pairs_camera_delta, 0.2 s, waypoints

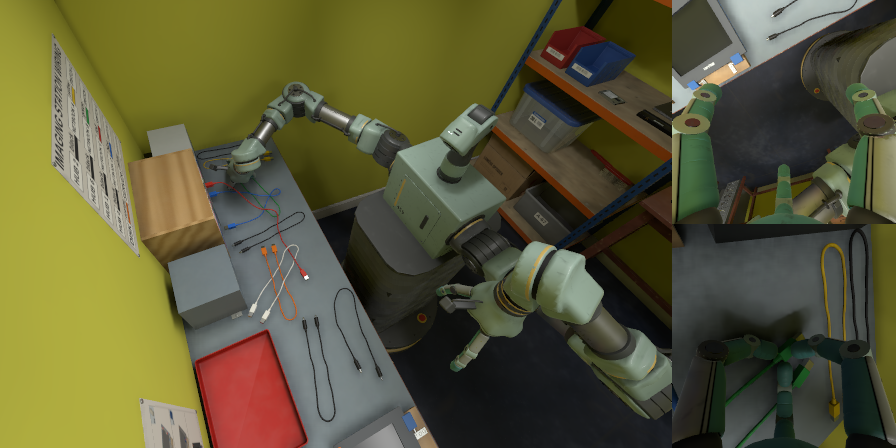R -386 -180 1183, -43 11 90, 41 -86 30, 18, tips 0 -17 132, 15 8 133, -15 9 133. L 262 202 605, -9 56 82, -49 -74 45, 142, tips 0 82 147, 71 -41 147, -71 -41 147. Base. Camera 1714, 9 -56 -82

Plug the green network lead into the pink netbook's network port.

R: position x=+0 y=+3 z=+4 rotation rx=+0.1 ry=+0.0 rz=-0.3 grip=-2 thumb thumb_x=+0 thumb_y=+1 thumb_z=+1 index index_x=-2 index_y=-1 index_z=+0 middle middle_x=+1 middle_y=-2 middle_z=+0 | L: position x=+0 y=+0 z=+0 | base forward=+0 left=+0 turn_left=+0.0
